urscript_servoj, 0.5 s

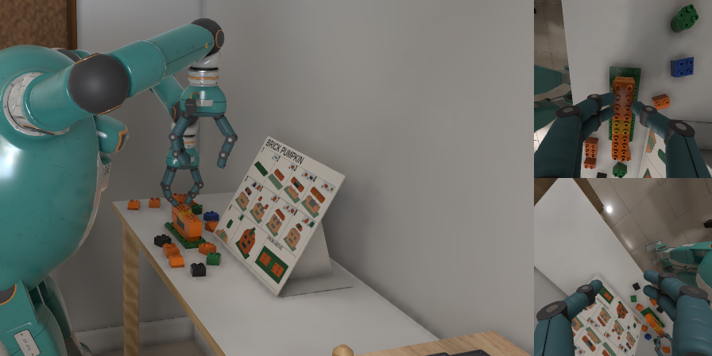R joints 85 96 -49 126 113 -98 -103, 338 -307 325, 1 1 -100, -92 39 -1, 56, tips 0 -37 146, 12 36 147, -12 36 147. L joints 78 70 -80 128 -100 75 89, 344 206 87, -4 -1 -100, 97 22 -4, 22, tips 0 20 145, 12 -18 147, -12 -20 147. Torso joints 469. Base. Camera 162 -1742 681, 20 94 -26, 98 -20 4
servoj([1.4835, 1.6793, -0.8477, 2.2004, 1.9782, -1.7115, -1.7900]) # right
rq_move(141) # right
set_thumb([0.000, -0.037, 0.146]) # right
set_index([0.012, 0.036, 0.147]) # right
set_middle([-0.012, 0.036, 0.147]) # right
servoj([1.3562, 1.2202, -1.3928, 2.2257, -1.7520, 1.3159, 1.5461]) # left
rq_move(210) # left
set_thumb([0.000, 0.020, 0.145]) # left
set_index([0.012, -0.018, 0.147]) # left
set_middle([-0.012, -0.020, 0.147]) # left
set_torso([0.469])
set_base([0.000, 0.000, 0.0000])

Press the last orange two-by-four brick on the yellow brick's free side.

servoj([1.4856, 1.6714, -0.8490, 2.1934, 1.9751, -1.7158, -1.7893]) # right
servoj([1.3168, 1.1866, -1.4076, 2.1546, -1.7471, 1.2910, 1.4947]) # left
rq_move(251) # left
set_thumb([0.000, 0.015, 0.144]) # left
set_index([0.012, -0.013, 0.146]) # left
set_middle([-0.012, -0.015, 0.146]) # left
set_base([0.000, 0.000, -0.0002])
